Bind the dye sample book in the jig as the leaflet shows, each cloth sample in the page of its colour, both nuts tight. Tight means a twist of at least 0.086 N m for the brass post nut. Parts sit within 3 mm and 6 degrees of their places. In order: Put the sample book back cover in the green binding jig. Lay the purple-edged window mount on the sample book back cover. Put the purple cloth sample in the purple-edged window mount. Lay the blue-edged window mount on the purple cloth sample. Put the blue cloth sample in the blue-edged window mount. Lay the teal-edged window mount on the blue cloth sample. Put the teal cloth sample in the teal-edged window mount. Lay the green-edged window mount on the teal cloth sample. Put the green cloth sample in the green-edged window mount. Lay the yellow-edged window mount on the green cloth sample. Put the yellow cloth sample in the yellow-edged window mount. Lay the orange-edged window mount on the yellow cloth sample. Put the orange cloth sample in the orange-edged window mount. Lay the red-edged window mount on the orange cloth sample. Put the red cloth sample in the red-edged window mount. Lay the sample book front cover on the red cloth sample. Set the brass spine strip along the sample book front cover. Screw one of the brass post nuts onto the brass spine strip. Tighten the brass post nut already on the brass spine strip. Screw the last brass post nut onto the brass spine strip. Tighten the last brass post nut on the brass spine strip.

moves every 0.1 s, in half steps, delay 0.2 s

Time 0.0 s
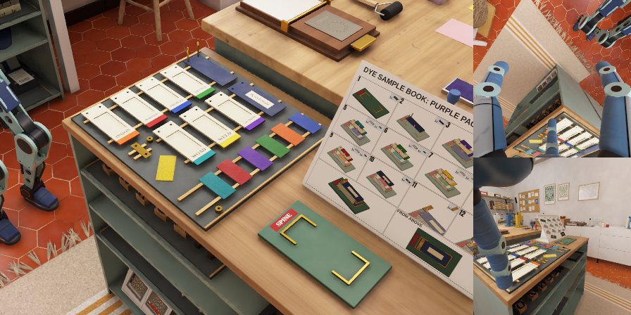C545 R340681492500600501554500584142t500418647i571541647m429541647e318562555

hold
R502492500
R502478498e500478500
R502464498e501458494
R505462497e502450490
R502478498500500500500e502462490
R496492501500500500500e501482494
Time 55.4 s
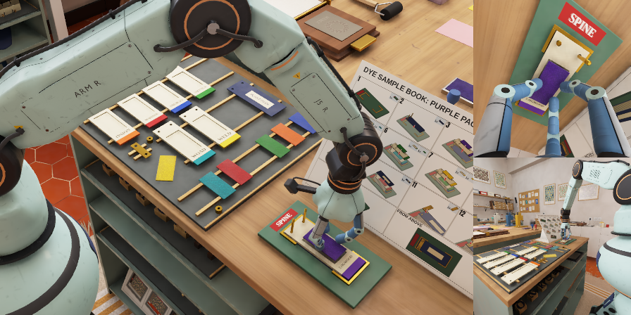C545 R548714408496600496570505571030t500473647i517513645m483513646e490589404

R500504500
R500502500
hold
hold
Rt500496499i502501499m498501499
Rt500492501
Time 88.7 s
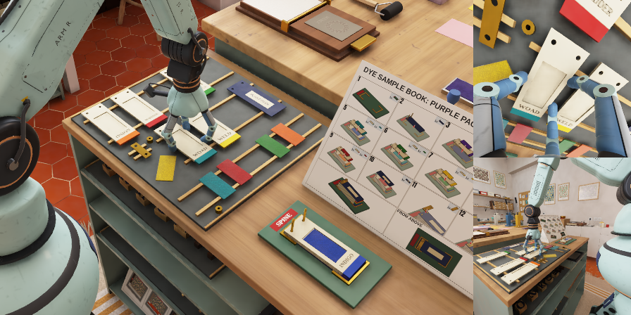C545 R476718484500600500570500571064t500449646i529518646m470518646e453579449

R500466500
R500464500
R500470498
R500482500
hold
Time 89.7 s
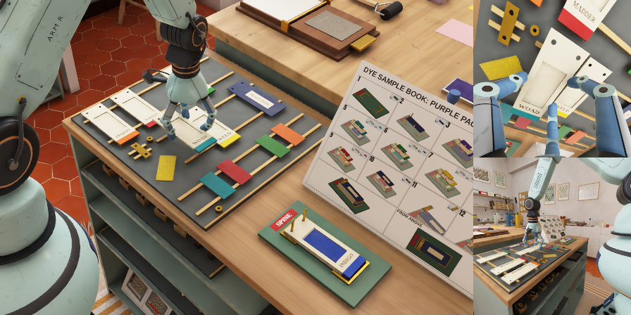C545 R476708484500600500570500572064t500449646i529518646m470518646e450573444

R557490444
R565490435
R568490430
R570488428
R570488428
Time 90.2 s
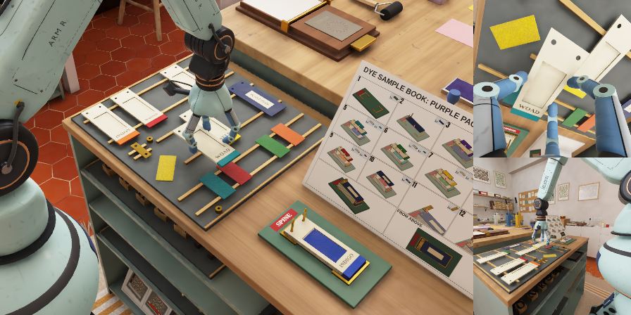C545 R491706469500600500570500572064t500449646i529518646m470518646e456570436

R572488428500500498500
R572488430
R570490430
R570492428
R572492428
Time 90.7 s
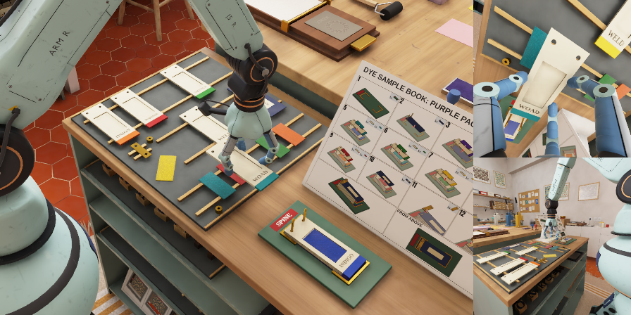C545 R510703449500600501570499572064t500449646i529518646m470518646e465569425

R570492428
R570496430
R570498430
R570500428
R570502428
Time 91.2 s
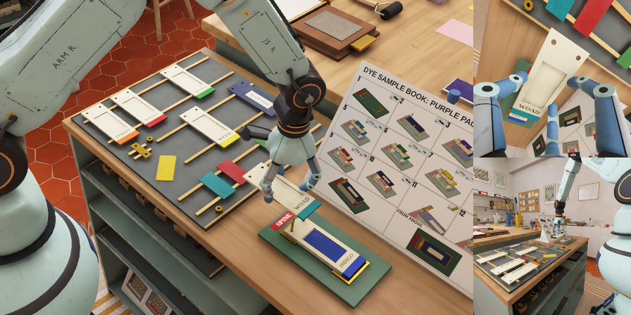C545 R530701429500600501570499572064t500449646i529518646m470518646e474572414

R565504435
R555508444
R539514459
R524516475500500498500
R512510488
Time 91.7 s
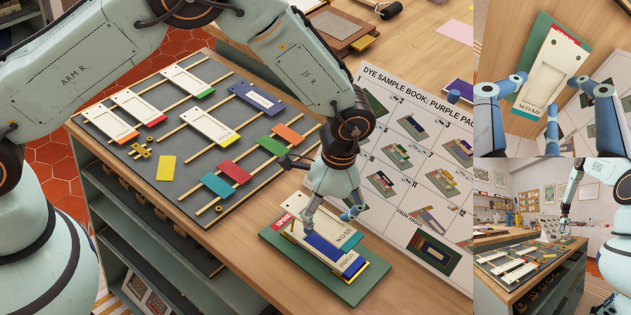C545 R547702412500600501570499572064t500449646i529518646m470518646e483579404

hold
hold
hold
hold
R500508502500502500500
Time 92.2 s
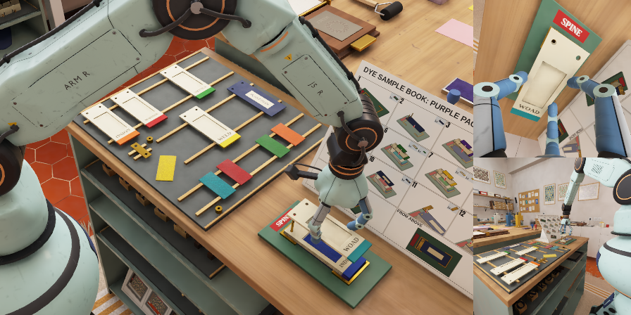C545 R549704409501600501570499571064t500449646i529518646m470518646e485582402

R500514502
R500514500
R500510500
R500506500
hold
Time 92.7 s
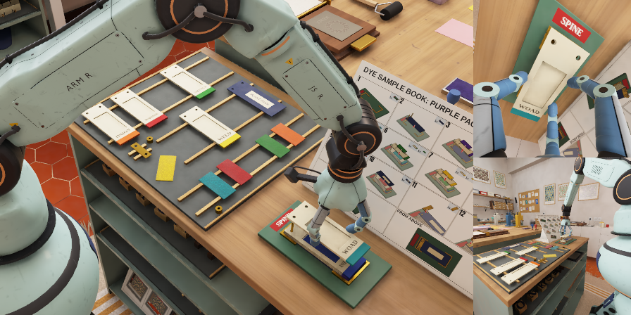C545 R549707409501600501571499571064t500449646i529518646m470518646e486583403

R500502500
R500502502
hold
R498500500
hold
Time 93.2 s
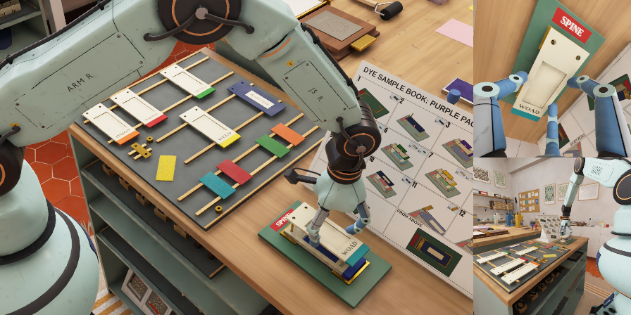C545 R549707410501600501571499571064t500449646i529518646m470518646e487583403

R500502498
hold
hold
hold
R500510502500498500500
R502520502500496500500
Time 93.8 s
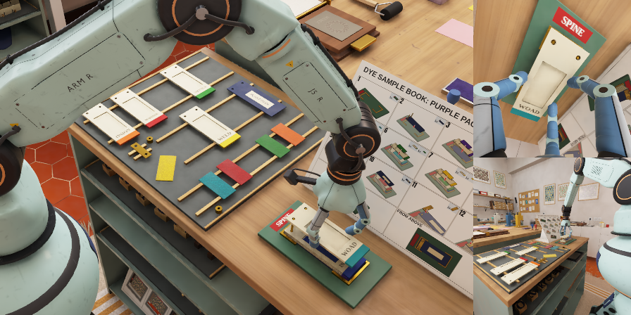C545 R549708409501600501571499571064t500449646i529518646m470518646e487584403

R502524500
R500522500
R500522500
R500522500
R500514500
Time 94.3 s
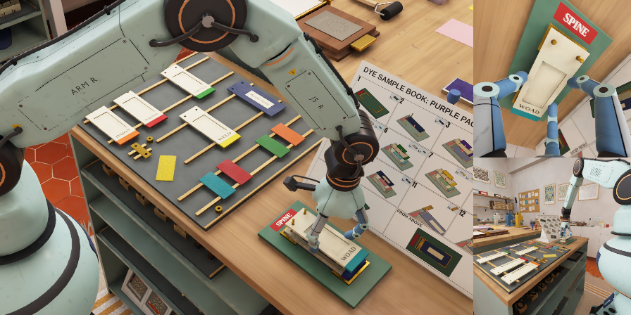C545 R549712410501600501569499572064t500449646i529518646m470518646e489587403

R500508500
hold
hold
hold
Rt500489500i513507501m487507501
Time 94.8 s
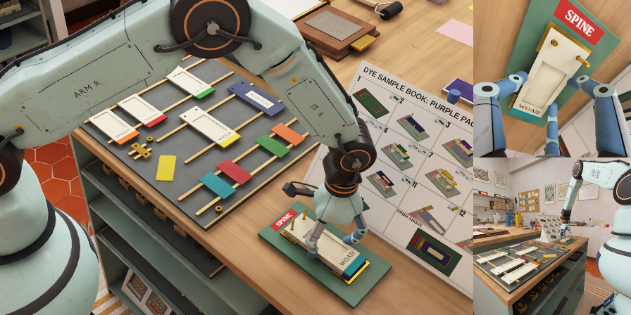C545 R549716410501600501569499572064t500449646i529518646m470518646e490589403

Rt500486500i513508502m487508502
Rt500482498i513508501m487508501
Rt500491499i511507499m489507499
Rt500496501i508504499m492504499
Ri505502499m495502499
Rt500499502
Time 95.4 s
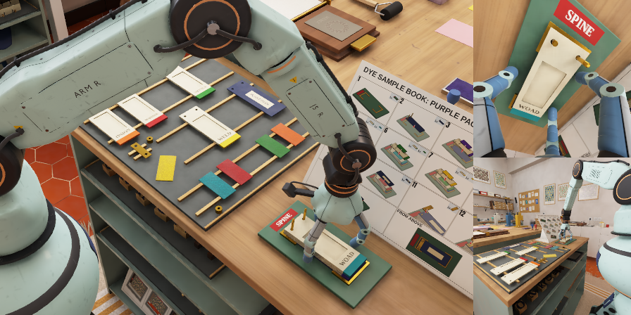C545 R549716410501600501569499572098t500432645i544526648m456526648e490589403

Rt500496501
Rt500495500
Rt500494499
Rt500494499
Rt500494499
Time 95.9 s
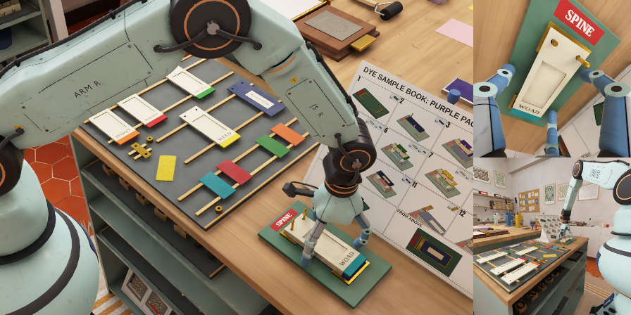C545 R549716410501600501569499572108t500427647i549528647m451528647e490589403

R500498500t500506500i495497500m505497500
R500486500t500521500i490494500m510494500
R500472500t500520500i490494500m510494500
R500458500t500514499i490494500m510494500
R498448502t500509500i490494500m510494500
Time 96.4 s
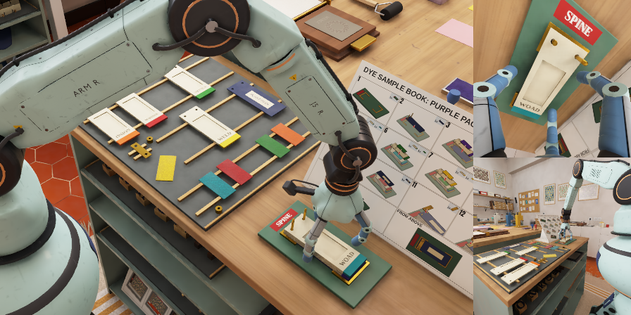C545 R549714410501600501569499572092t500436647i542525647m457525647e490588403

R487454508t500508500i490494500m510494500
R475464518t500509500i495497500m504497500
R457476532t500511500i495497500m505497500
R441484543t500512500
R427492551t500512500i498499500
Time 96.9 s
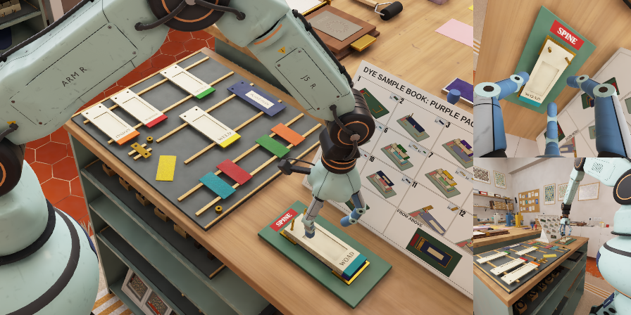C545 R545702413501600501569498572063t500452647i530517647m469517647e484579404

R423498555t500501499i498499499m503499499
R420502556500500502500t500503499i494496498m506497498
R420506556i499499500m501499500
R420508556t500506499i496498499m504498499
R422508557500500502500t500508499i493496498m507496498
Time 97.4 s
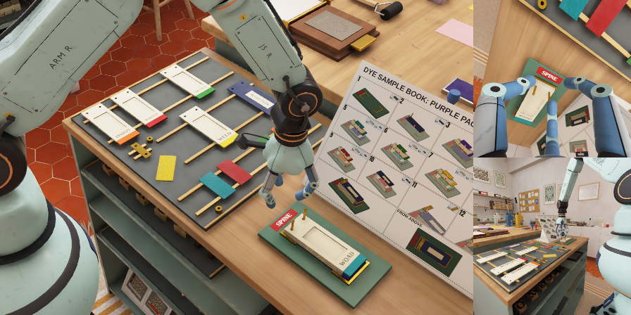C545 R524701427501600501569499572047t500463646i525514646m475514646e473570411

R420510556t500502501i503502501m497502501
R423514555t500500501
R430520550
R441524541
R459528528
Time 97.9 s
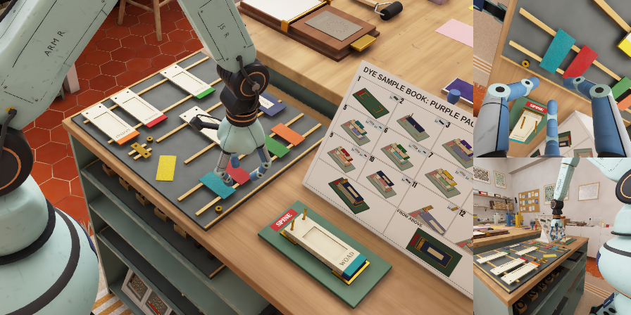C545 R503705443501600500569500572045t500468646i526515646m474515646e464567421

R477528517
R491516507
hold
hold
hold
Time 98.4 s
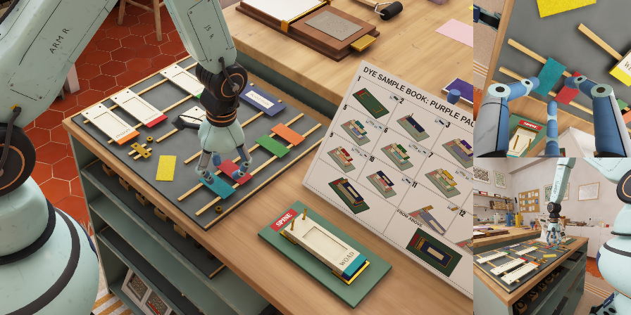C545 R495710448500600500569500572047t500468646i527516647m473516647e463569427

R500510500500502500500
R500520500
R500522500
R500520500
R498516500
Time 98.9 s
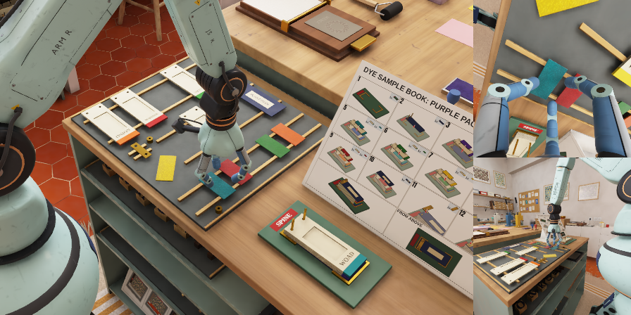C545 R495713448500600500570500571047t500468646i527516647m473516647e464571428

R500512500
hold
hold
hold
Rt500505501i495497500m505497500
Rt500510500
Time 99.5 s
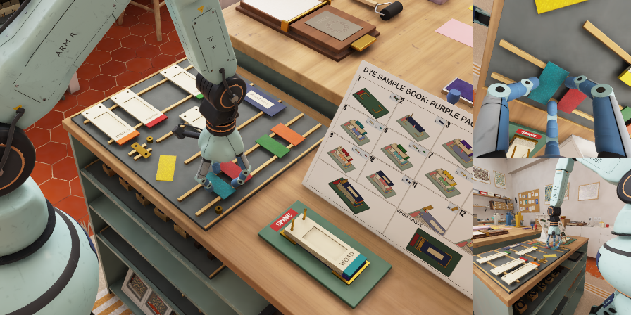C545 R495716448500600500570500571048t500468646i527516647m473516647e466573429

Rt500505500i495497500
Rt500506500i495497500m505497500
Rt500501500i497498499m503498499
Rt500504498i494496497m505496497
Rt500507497i491493496m509493496
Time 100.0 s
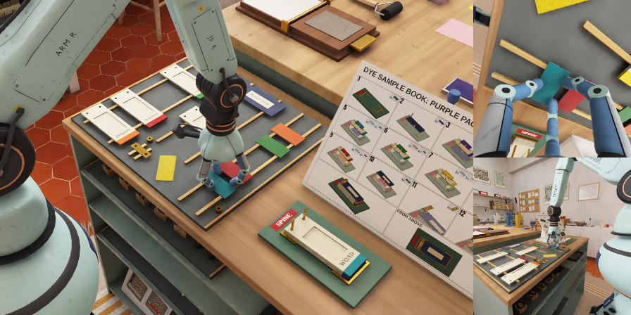C545 R495716448500600500570500571038t500475647i524515648m477515648e466573429

Rt500509497i490493496m510493496
hold
hold
hold
hold
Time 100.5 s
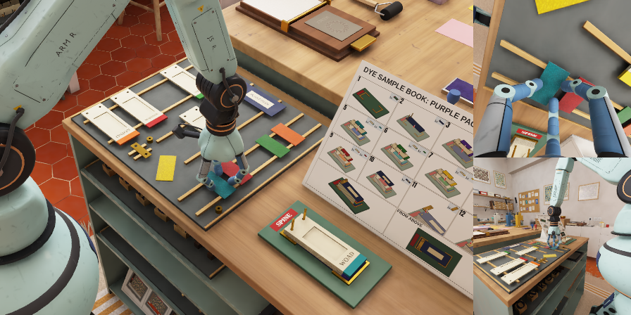C545 R495716448500600500570500571032t500474647i518514646m482514646e466573429

R500500500
R500488500
R502472498
R516462488
R530460476
R553466462
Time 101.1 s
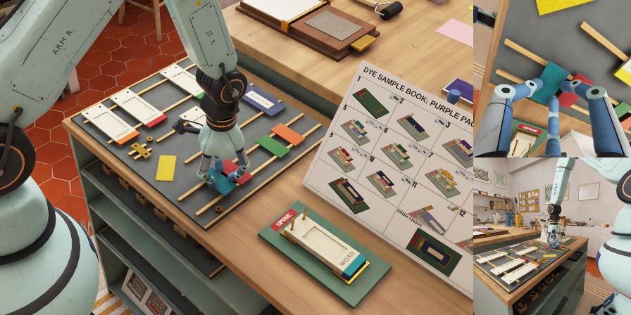C545 R495712448500600500570500571031t500474647i518514646m482514646e465571428

R569472448
R580476442
R582480438
R583484436498500500500
R585488436
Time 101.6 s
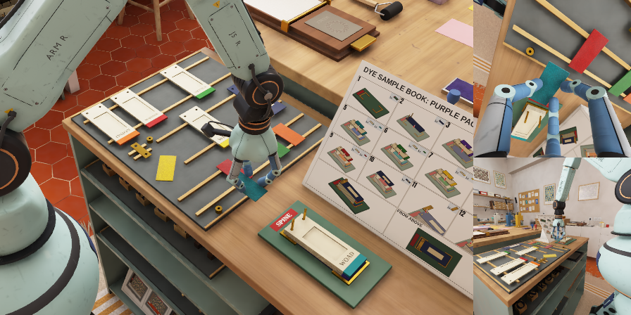C545 R513704435500600501570500571031t500474647i518514646m483514646e467568418

R582492438
R585496436
R580502440
R571508446
R560520455
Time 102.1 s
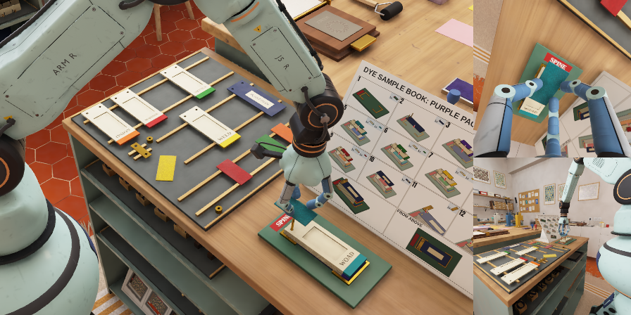C545 R535701417499600500570500572031t500474647i518514646m483514646e477573408

R546532467
R527538480
R511536492
R504520499
hold
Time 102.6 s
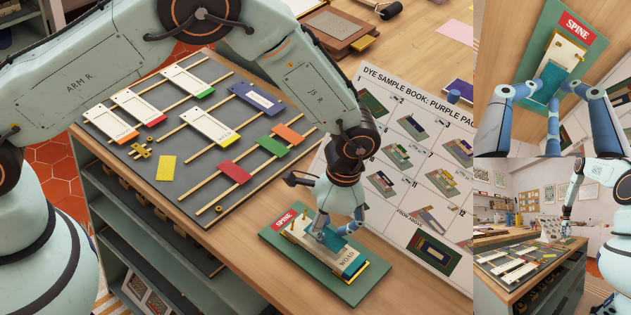C545 R548709408499600500570500572031t500474647i518514646m483514646e487583402

R500500500
hold
hold
R502506502495498505500
R501512504490498511500
R501514504
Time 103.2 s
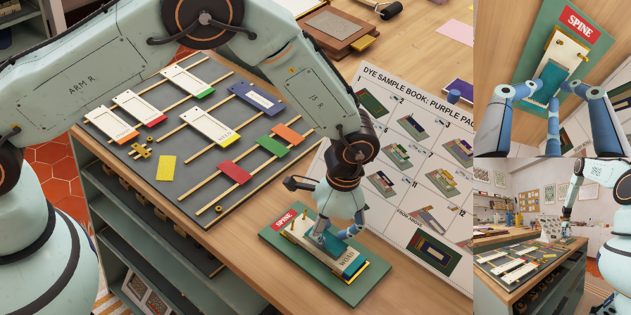C545 R548710407499600500570501572031t500474647i518514646m483514646e488585402

R502510502497500504500
R500506500
hold
hold
hold
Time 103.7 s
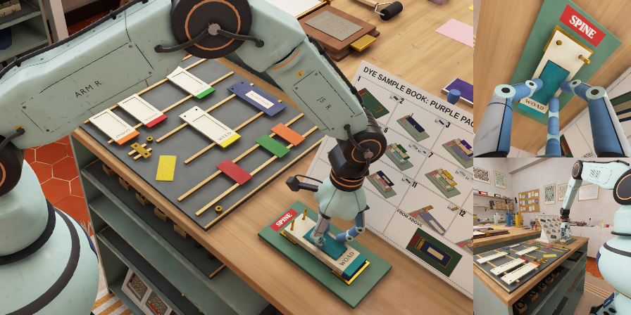C545 R548713408494600495569507572031t500474647i517514646m483514646e490589404

Rt500495500i502501499m498501499
Rt500492501
hold
Rt500492501i504501500m496501500
Rt500492501i505501501m495501501
Rt500492501i506501502m494501502
Rt500492501i506502502m494502502
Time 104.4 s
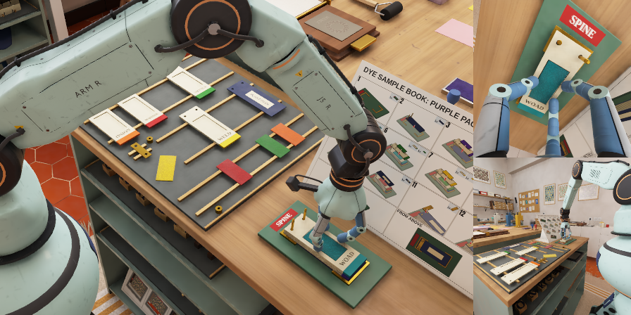C545 R548713408494600495569507572040t500465648i520514645m480514645e490589404

Rt500492500i505502501m495502501
R500502500t500492500i504501500m495501500
Rt500493500i504501500m495501501
Rt500493500i505500500m494501501
Rt500494499i505501500m494502501
